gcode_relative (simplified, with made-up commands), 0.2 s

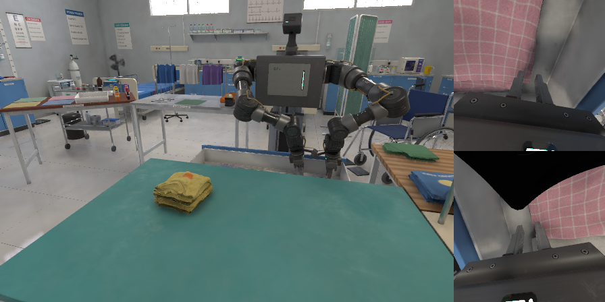R 323 118 676, -21 25 -95, 98 2 -21, 24. L 322 252 677, -21 4 -98, -98 0 21, 24. Base. Camera 1576 63 1277, -89 -25 -37, -27 96 0

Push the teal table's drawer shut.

T1 G91 G1 X-0.1 Y-0.4 Z4.7 A0.4 B0.0 C-0.2 S23.6
T2 G91 G1 X-0.7 Y0.3 Z4.3
